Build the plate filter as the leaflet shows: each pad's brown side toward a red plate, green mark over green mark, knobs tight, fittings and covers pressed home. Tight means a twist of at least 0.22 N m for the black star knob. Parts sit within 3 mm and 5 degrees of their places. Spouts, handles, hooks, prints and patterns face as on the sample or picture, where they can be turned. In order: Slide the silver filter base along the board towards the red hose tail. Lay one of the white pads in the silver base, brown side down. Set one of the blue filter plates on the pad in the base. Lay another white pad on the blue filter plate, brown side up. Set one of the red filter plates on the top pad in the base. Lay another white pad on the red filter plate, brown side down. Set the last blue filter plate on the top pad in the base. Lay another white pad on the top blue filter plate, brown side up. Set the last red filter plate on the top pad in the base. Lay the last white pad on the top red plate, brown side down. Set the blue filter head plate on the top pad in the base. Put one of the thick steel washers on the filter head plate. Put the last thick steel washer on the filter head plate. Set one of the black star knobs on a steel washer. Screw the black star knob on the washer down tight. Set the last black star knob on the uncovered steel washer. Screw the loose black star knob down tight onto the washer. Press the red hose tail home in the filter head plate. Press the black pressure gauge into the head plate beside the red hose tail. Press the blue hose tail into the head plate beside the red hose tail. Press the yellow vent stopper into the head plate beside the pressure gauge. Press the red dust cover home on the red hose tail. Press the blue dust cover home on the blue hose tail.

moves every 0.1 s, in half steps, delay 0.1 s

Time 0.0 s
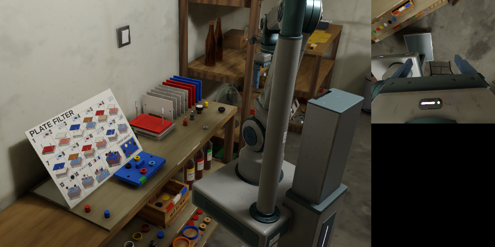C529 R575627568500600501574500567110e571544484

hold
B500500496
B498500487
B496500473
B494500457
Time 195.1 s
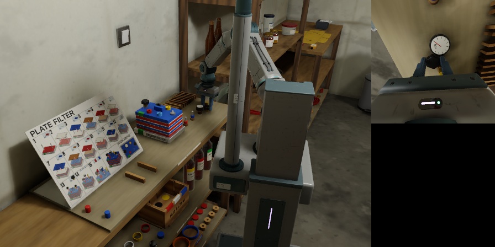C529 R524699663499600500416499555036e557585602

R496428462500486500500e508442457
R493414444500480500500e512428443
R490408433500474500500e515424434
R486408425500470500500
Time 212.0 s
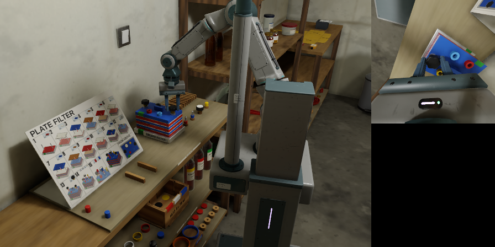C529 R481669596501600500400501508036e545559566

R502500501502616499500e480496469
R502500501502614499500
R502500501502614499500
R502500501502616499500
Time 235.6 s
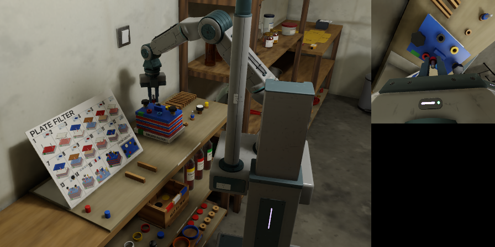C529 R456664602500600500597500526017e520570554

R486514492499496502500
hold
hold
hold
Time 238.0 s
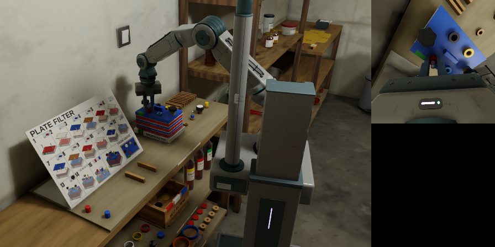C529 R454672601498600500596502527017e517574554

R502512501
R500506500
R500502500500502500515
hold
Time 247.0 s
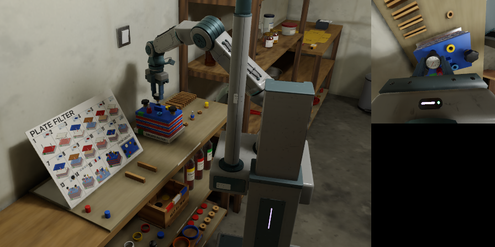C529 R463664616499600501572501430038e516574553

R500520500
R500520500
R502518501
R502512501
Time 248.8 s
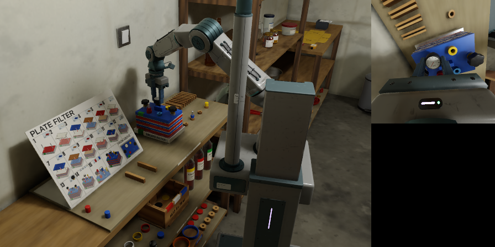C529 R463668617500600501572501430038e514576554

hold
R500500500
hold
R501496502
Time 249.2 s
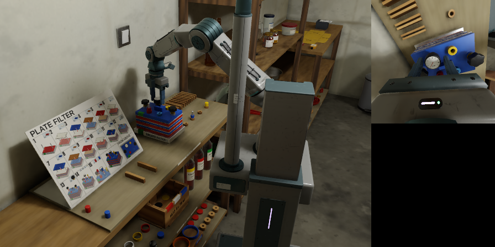C529 R463669616500600501572501430053e514576554

R502484501
R502470501
R505458504500496500500
R512456508500488500500
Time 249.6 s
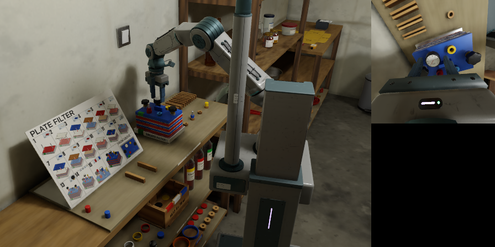C529 R463664617500600501572501431053e516574553

R527462514500476500500
R538474519500468500500
R543486523498462499500
R543496523498460499500
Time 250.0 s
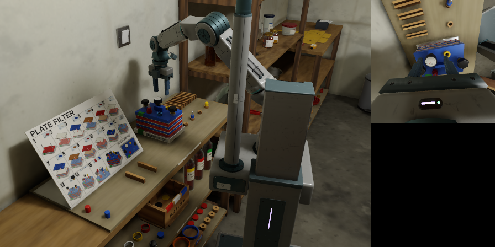C529 R470658620499600501585501447053e521570555

R545506523500458500500
R547514524500458500500
R545520523500458500500
R545524523500460500479
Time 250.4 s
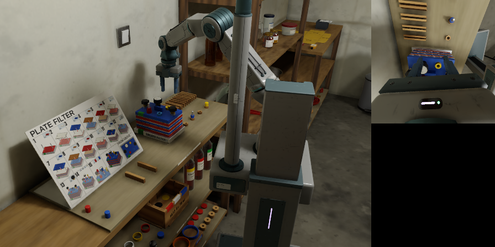C529 R479660625499600501596501473053e526567559

R545524523500460500500e515498519
R545522523500460500500
R545522523500458500500
R545524523500458500500
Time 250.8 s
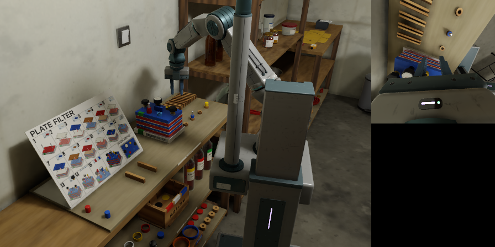C529 R487665630499600501600501501032e530567564

R545528523500458500500
R545536523500460500500
R545552523500460500500
R545564523500460500500
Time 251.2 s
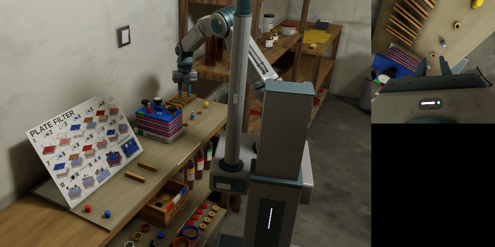C529 R496672635499600501596501529032e534568570

R542572520500464500500
R533570516500470500500
R524556509500480500500
R515538506502488501500
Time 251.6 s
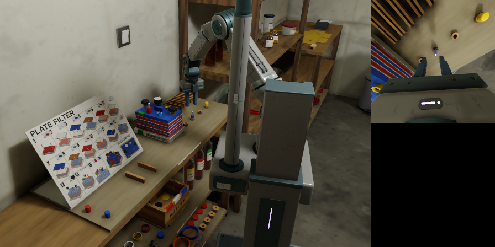C529 R503686638499600500587501549032e535572578

R506516502502494501500
R502504501
hold
hold
hold
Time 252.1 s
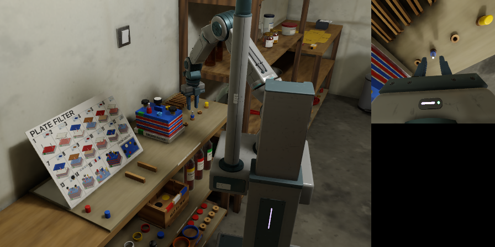C529 R504688639498600501586501551032e535573579

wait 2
R500514500
R500528500
R501544498
R501548498
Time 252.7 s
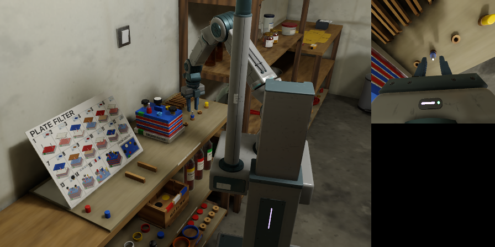C529 R504693639498600501586501551032e534575581

R501546498498500499500
R500536500e484522512
R500522500
hold
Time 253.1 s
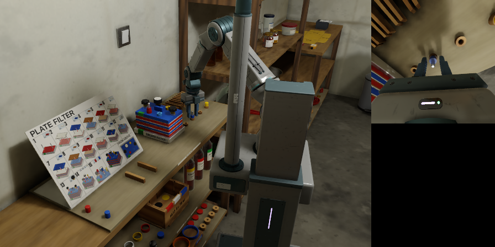C529 R504700639499600500586501551032e531579583

hold
R502498501500500500468
hold
hold
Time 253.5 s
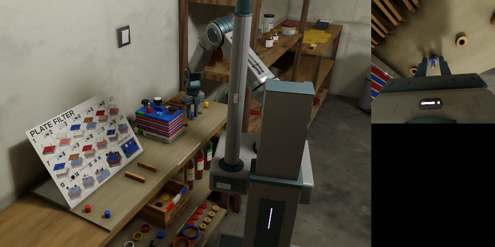C529 R504700639499600500586501551018e531579583

R500500500
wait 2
R500484500
R499466498
R491438489
R481420478
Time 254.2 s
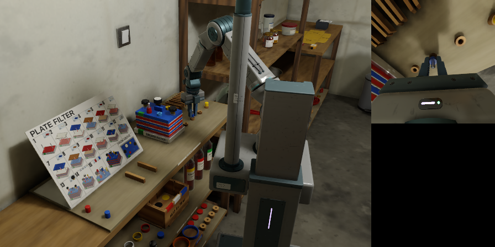C529 R504696638499600500586501551017e533576581

R465406461
R455408448
R441416435
R437428428
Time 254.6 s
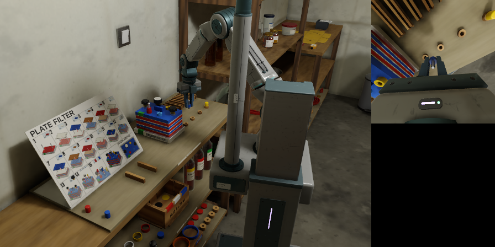C529 R497678630499600500586501551017e534566569

R433440423
R430450418
R426460417
R425470414
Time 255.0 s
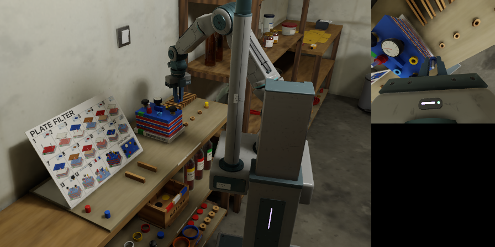C529 R483667614499600500586501551017e533562558

R427486415
R431500420e472506461
R449512440
R467514462
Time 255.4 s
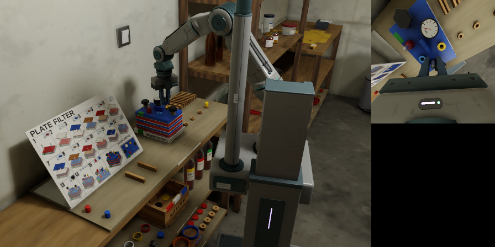C529 R469664598499600500586501551017e528562550

R485510485
hold
R500500500
hold
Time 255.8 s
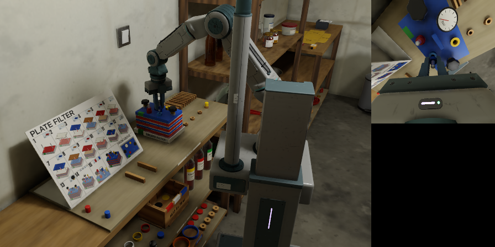C529 R466666594499600500586501551017e527563549

hold
hold
hold
R500508500
R501514498
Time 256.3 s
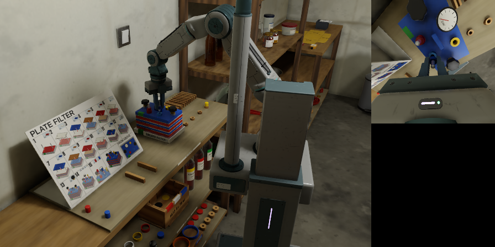C529 R466667594499600500586501551017e527563549

R501520498
R501520498
R500520500
R500518500
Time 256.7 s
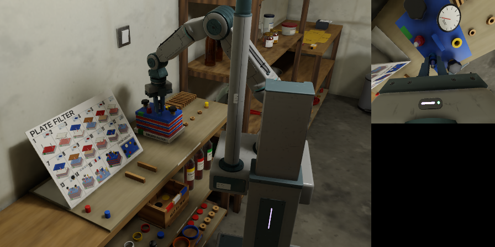C529 R466671594499600500586501551017e526564550

hold
hold
R502510501500500500500
R502516499
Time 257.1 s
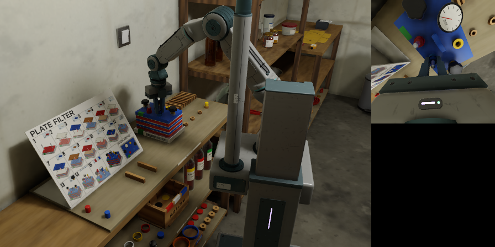C529 R466671594498600500586501551017e525564550

R502522499
R502526499
R502526501
R502528501
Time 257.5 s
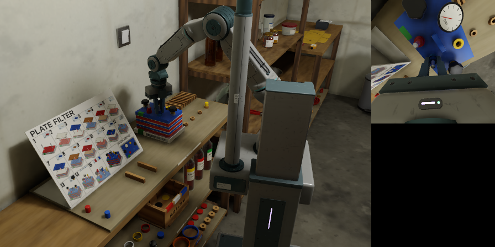C529 R466672594498600500586502551017e525565551

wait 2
R502520501
R502514501
R502508501
R502504501500500500515
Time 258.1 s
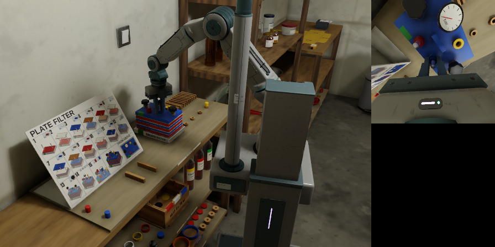C529 R466672594498600500586501551017e526565550

R502502501
hold
hold
R501496498
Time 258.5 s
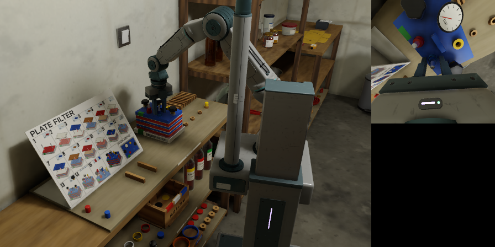C529 R466672594498600500586501551032e526564550

R501484498
R500470500
R499450502
R501442502
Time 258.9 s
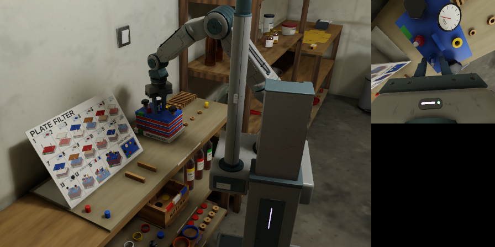C529 R466668594498600500586501551032e528563550

R507452510500498500500
R518476524
R538494550498496499500
R554500574500494500500
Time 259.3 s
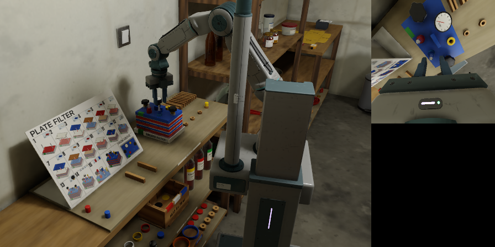C529 R469660597498600500585501552032e531560551

R568500590500492500500
R571500595500490500500e518504538
R572500597500490500500
R572500597500490500500
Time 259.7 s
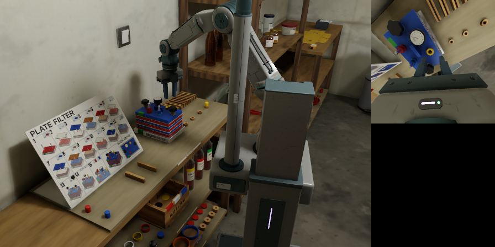C529 R481660615498600500582502557032e535561559

R572500597500492500500
R572500597501492498500
R571504595502492499500
R571510595502490501500
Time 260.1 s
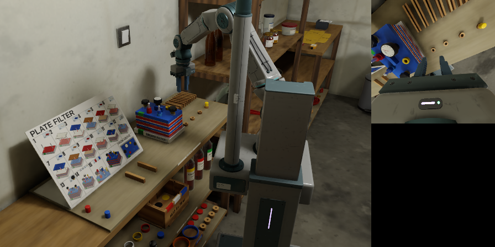C529 R495660635499600500578501562032e539564569

R571520593500490500500
R569530593500492500500
R566544590502492501500e509542563
R563554585502492501500
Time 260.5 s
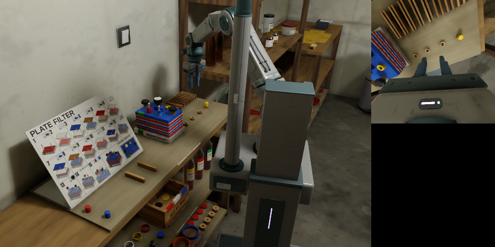C529 R509664653498600500574501567032e542571582

R555570576502492501500
R550582566500494500500
R541592553500496500500
R534590543502496501500
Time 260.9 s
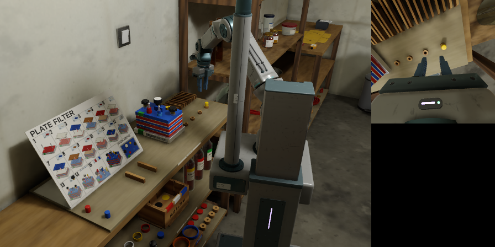C529 R520679668498600500571501570032e544582595

R520572526
R511548513
R505522505
R501508502
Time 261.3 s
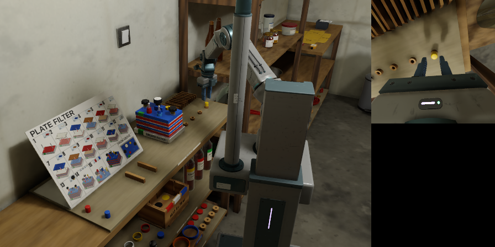C529 R524692673498600501570501571032e545589600

hold
hold
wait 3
R500506500
R502516501
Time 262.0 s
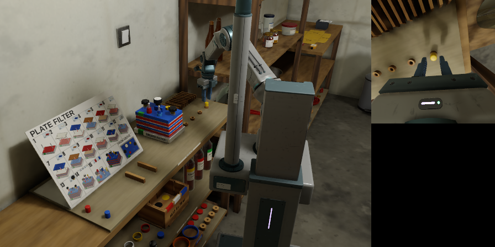C529 R524692674498600501570501571032e545589600

R502528499
R502532499501500498500
R501530498
R500522500
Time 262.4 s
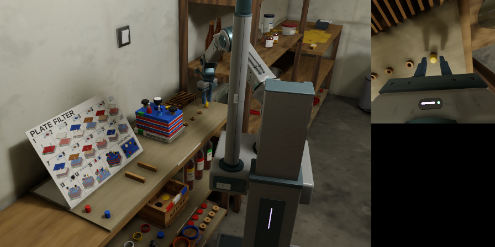C529 R524698674499600501570500571032e544592602

R500512500
hold
hold
R500500500500500500468
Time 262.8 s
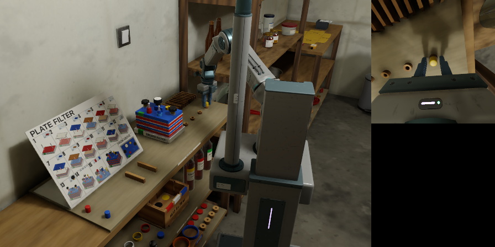C529 R524700674499600501570500571032e544593602

hold
hold
hold
hold
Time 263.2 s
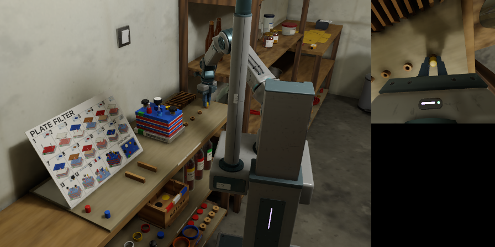C529 R524700674499600501570500571018e544593602

hold
R500484500
R499470498
R493450490
R485440479
R470430460
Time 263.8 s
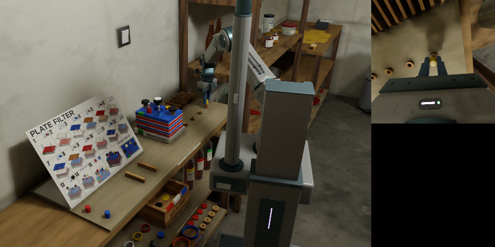C529 R523693672499600501570500571018e544588599

R458426444
R446430428e478442438
R441438423e477448435
R436450417e477454435
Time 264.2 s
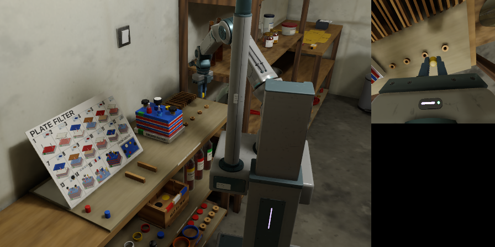C529 R516681663499600502570500571018e542579590

R434456417498500499500e480458438
R433464414e481464443
R431470414e483468443
R430474411e483472443
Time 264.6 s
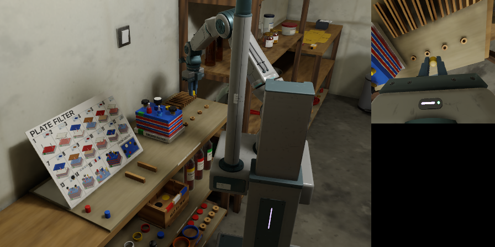C529 R501671644499600501570500571018e537568575

R430476411e482476445
R430480409e482480447
R430484409e483486451
R431488414e482490455
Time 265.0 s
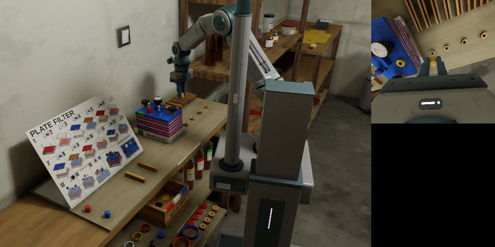C529 R487667626499600501570500572018e534564564

R438494420498500501500e482494462
R452500441
R469502462
R486502484
